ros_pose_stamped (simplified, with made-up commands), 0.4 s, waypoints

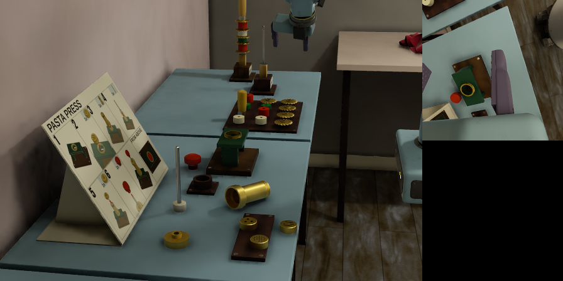R 441 -88 309, -1 -50 -87, -98 17 -8, 72. Camera 341 1790 727, 18 -92 -34, -98 -18 -2
pose: {position: {x: 0.4413, y: -0.0880, z: 0.3088}, orientation: {x: 0.614, y: -0.747, z: 0.194, w: 0.169}}
gripper: {position: 0.0720}

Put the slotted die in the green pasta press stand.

pose: {position: {x: 0.4394, y: -0.0256, z: 0.2738}, orientation: {x: 0.762, y: -0.621, z: 0.153, w: 0.100}}
gripper: {position: 0.0610}
